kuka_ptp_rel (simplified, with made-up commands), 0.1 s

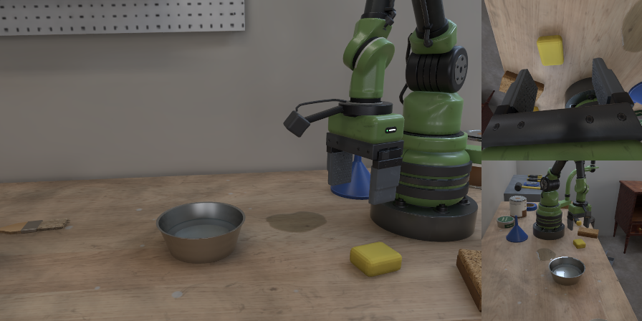R joints 8 28 137 -5 17 13, 216 -29 125, 0 0 -100, -41 -91 0, 76. Camera 701 177 300, -72 -64 -26, -66 75 -2

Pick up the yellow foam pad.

PTP_REL {A1 -1.77, A2 2.59, A3 0.90, A4 -2.89, A5 -4.30, A6 7.95}
